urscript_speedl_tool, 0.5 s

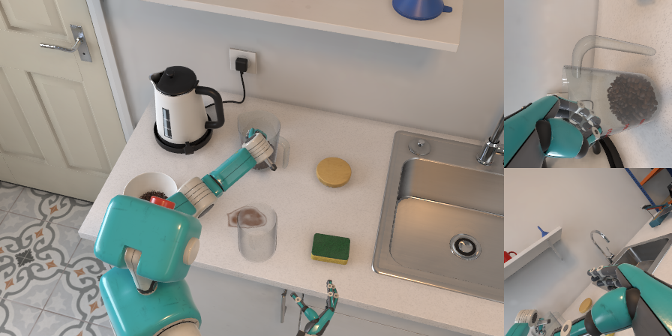R 105 1051 521, -32 -14 94, 95 -3 32, 63, tips 10 -8 81, 14 69 82, 3 70 83, -8 70 80, -19 69 68. L -16 1201 1027, -41 86 29, -45 9 -89, 0, tips 12 -28 80, 16 -36 81, 2 -37 81, -8 -37 80, -18 -39 72. Camera 1320, -1 78 62, 100 1 0

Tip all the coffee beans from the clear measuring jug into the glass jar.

speedl(in_tool([0.000, 0.000, 0.001, 0.00, 0.00, 0.00]), a=5) # right
rq_move(0) # right
set_thumb([0.000, 0.000, 0.000]) # right
set_index([0.000, 0.000, 0.000]) # right
set_middle([0.000, 0.000, 0.000]) # right
set_ring([0.000, 0.000, 0.000]) # right
set_little([0.000, 0.000, 0.000]) # right
speedl(in_tool([-0.035, 0.003, -0.005, 0.17, 0.03, 0.31]), a=5) # left
rq_move(255) # left
set_thumb([-0.001, -0.004, -0.002]) # left
set_index([-0.001, 0.005, 0.000]) # left
set_middle([0.001, 0.002, 0.000]) # left
set_ring([0.000, 0.002, 0.000]) # left
set_little([0.000, 0.002, -0.001]) # left
